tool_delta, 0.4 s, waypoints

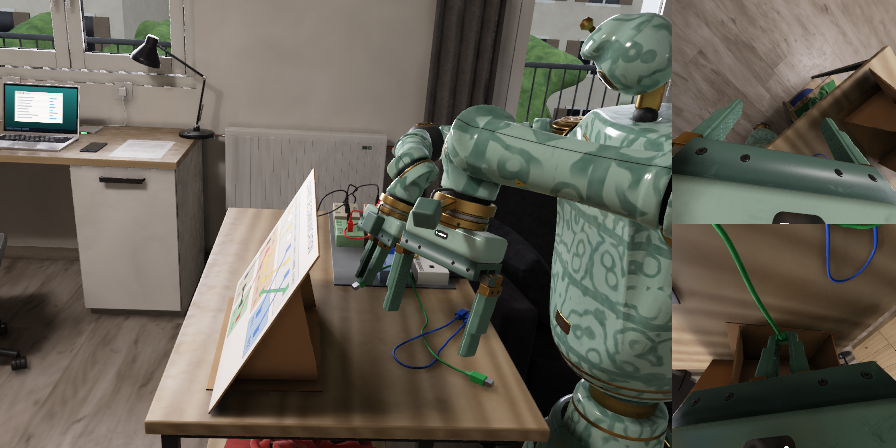R 81 471 970, -35 91 -20, 48 -1 -88, 14. L 128 345 596, -19 97 -16, -62 1 79, 110. Base. Camera 582, 2 36 93, 100 -6 0

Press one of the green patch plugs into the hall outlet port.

R572445465507542528486 L500500500 B500500500
